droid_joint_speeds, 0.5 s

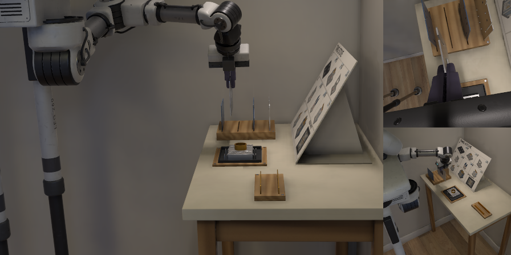R joints -94 104 87 114 -78 -100 65, 590 367 185, -5 49 -87, 99 12 0, 2. Torso joints 619. Base. Camera 893 -1410 495, -23 95 -24, 97 22 -5

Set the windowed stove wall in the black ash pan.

[0.29, 0.00, 0.14, 0.36, -0.09, -0.06, -0.65, 1.00, 0.002, 0.000, 0.000, 0.000]
